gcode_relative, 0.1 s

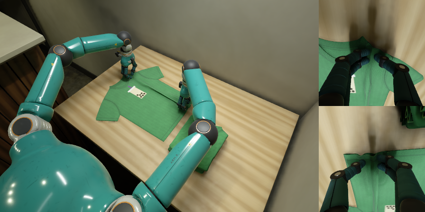R 658 -78 818, 0 1 -100, -100 -1 0, 26, tips 0 -23 146, 12 20 146, -12 21 146. L 661 300 817, 0 1 -100, 100 0 0, 8, tips 0 13 144, 12 -12 145, -12 -13 145. Base. Camera 92 -351 1578, 49 39 -78, 60 -80 -2

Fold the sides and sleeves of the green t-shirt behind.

T1 G91 G1 X0.0 Y0.0 Z0.0 A0.0 B0.0 C0.0 S0.0
T1 M100 (thumb) 0.0 9.4 -5.0
T1 M100 (index) 0.0 -8.0 -3.1
T1 M100 (middle) 0.0 -7.1 -3.2
T2 G91 G1 X0.0 Y0.0 Z0.0 A0.0 B0.0 C0.0 S16.9
T2 M100 (thumb) 0.0 1.1 0.1
T2 M100 (index) 0.0 -2.2 0.2
T2 M100 (middle) 0.0 -1.1 0.1
